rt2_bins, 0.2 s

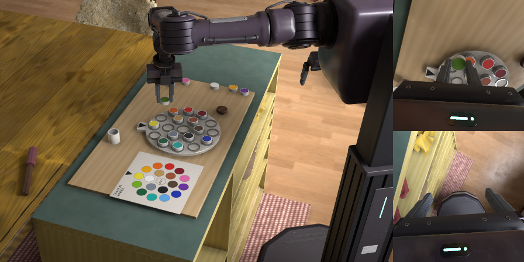R 376 -24 87, 27 1 -96, 1 -100 -1, 110. L 361 515 82, 0 1 -100, -7 -100 -1, 30. Base. Camera -1139 719 1100, 78 -16 -61, -19 -98 2

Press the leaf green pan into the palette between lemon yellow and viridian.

0 128 128 128 128 128 128 0 96 142 129 128 128 128 209 128 128 128
